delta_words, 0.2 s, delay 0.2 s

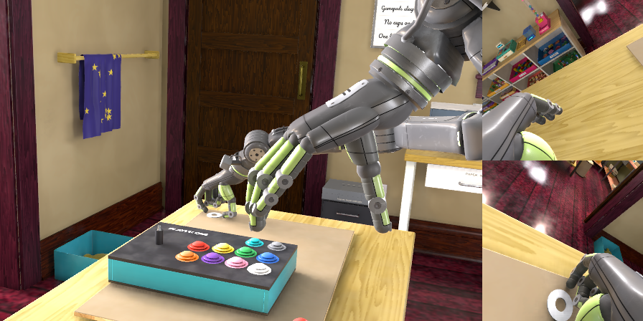R -44 456 1325, -1 100 -2, -83 0 56, 29, tips 16 16 107, 16 78 107, 6 43 74, -10 40 66, -21 39 60. L 85 168 502, 0 100 0, 100 0 -8, 96, tips 15 12 123, 21 -106 124, 4 -106 125, -13 -107 122, -28 -104 102. Base. Camera 461, 1 23 97, 100 -5 0

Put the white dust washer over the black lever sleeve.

R down 3 tipaway 0 close 6t501506499i500495500m500500499r500500499l500500500 L near 1 tipaway 0 B500500500
